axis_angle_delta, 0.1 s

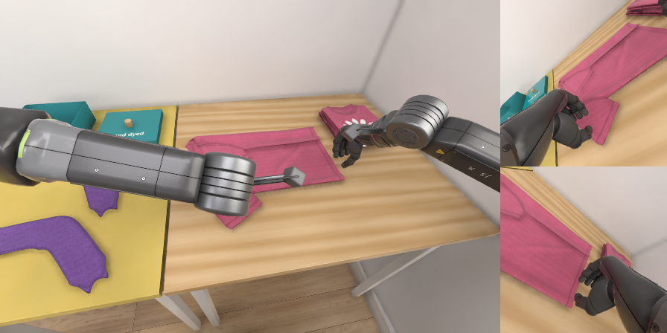R 528 -350 65, 1 0 -100, 100 0 1, 23, tips 15 29 123, 21 66 125, 4 68 125, -12 69 122, -28 71 109. L 442 -40 66, 1 0 -100, -100 1 -1, 22, tips 15 -31 123, 21 -68 125, 4 -69 125, -12 -69 122, -28 -71 109. Base. Camera 165 -18 477, 67 -14 -73, -18 -98 3

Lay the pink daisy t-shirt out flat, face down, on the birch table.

right position: -0.1 -0.1 -1.8; rotation: -0.07 -1.00 0.00 0.4; gripper: 2.8; thumb: 0.0 -0.3 0.1; index: 0.0 0.2 0.0; middle: 0.0 -0.1 0.0; ring: 0.0 0.0 0.0; little: 0.0 0.0 0.0
left position: -0.2 -0.2 -1.8; rotation: -0.20 -0.98 0.07 0.3; gripper: 2.8; thumb: 0.0 0.6 0.1; index: 0.0 -0.1 0.0; middle: 0.0 0.0 0.1; ring: 0.0 0.0 0.0; little: 0.0 0.0 0.0
base: 0.0 0.0 0.0
